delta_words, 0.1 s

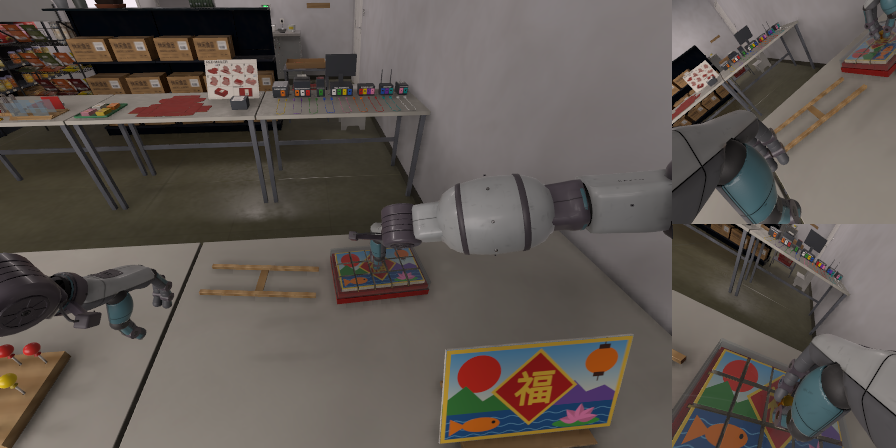R 120 603 569, -3 100 -2, 9 2 100, 7, tips 22 43 152, 31 70 154, 5 73 154. L -390 524 336, 0 100 0, -17 0 -99, 52, tips 21 -22 153, 30 -94 155, 6 -95 155. Base. Camera 678, 0 63 77, 100 0 0

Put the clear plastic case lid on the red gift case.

R down 3 tipaway 0 close 7t504531487i499481491m501487495 L right 0 open 1t500500500i500500500m500500500 B500500500
